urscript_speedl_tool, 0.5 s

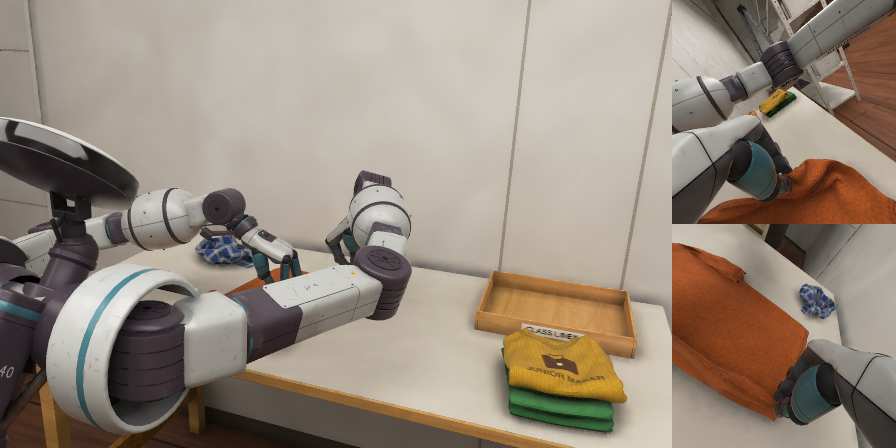R 55 623 1577, 25 97 -6, -80 24 55, 0, tips 21 47 154, 31 63 155, 6 61 154. L -112 587 1314, 19 98 -6, -92 20 33, 0, tips 20 -47 154, 28 -65 155, 5 -61 153. Base. Camera 1487, 1 30 96, 100 -3 0

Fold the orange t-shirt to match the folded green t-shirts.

speedl(in_tool([0.000, 0.050, 0.009, 0.24, 0.00, 0.00]), a=5) # right
rq_move(255) # right
set_thumb([0.000, 0.000, 0.000]) # right
set_index([0.000, 0.000, 0.000]) # right
set_middle([0.000, 0.000, 0.000]) # right
speedl(in_tool([-0.016, 0.083, 0.037, 0.16, 0.02, 0.08]), a=5) # left
rq_move(255) # left
set_thumb([0.000, 0.000, 0.000]) # left
set_index([0.000, 0.000, 0.000]) # left
set_middle([0.000, 0.000, 0.000]) # left
set_base([0.000, 0.000, 0.000])
